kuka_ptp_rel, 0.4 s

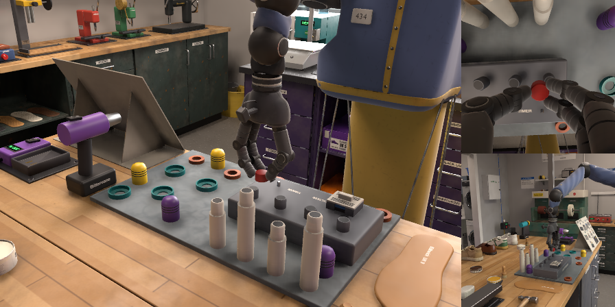R joints 114 17 -121 106 -61 15 -87, 722 -6 1016, 1 0 -100, -12 -99 0, 20, tips 0 -22 176, 15 21 178, -15 20 178. Torso joints 756. Base. Camera 1459 473 1428, -73 -56 -39, -61 79 0

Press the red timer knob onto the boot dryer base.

PTP_REL {A1 -1.73, A2 1.83, A3 2.16, A4 8.47, A5 -0.94, A6 -4.90, A7 17.30}
GRIP(4.9)
